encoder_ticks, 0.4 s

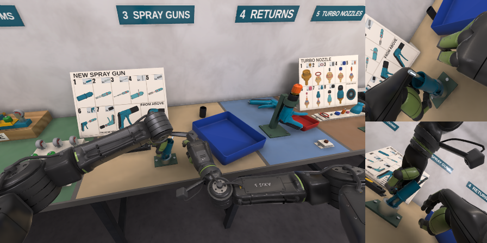R joints 60 47 -94 120 -34 -69 101, 538 -125 833, 78 10 -62, 61 9 79, 18, tips 15 30 124, 23 63 125, 7 63 125, -10 40 66, -22 39 60. L joints 77 9 -78 84 43 -90 55, 548 -15 821, -4 21 -98, -98 19 8, 0, tips 18 -39 106, 19 -52 108, 7 -45 64, -10 -42 57, -22 -41 52. Torso joints 298. Base. Head -11 35. Camera 108 -18 1283, 80 -16 -58, -20 -98 0
2733,2587,981,3411,1659,1261,3201,18,15,30,124,23,63,125,7,63,125,-10,40,66,-22,39,60,2924,2154,1155,3006,2535,1027,2675,0,18,-39,106,19,-52,108,7,-45,64,-10,-42,57,-22,-41,52,298,0,0,2048,1918,2452

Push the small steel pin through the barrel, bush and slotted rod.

2734,2587,981,3412,1660,1260,3200,18,15,30,124,24,63,125,7,64,125,-10,40,66,-22,39,60,2933,2150,1141,3008,2530,1009,2728,0,19,-43,104,20,-48,105,7,-45,64,-10,-42,57,-22,-42,52,297,0,0,2048,1919,2452
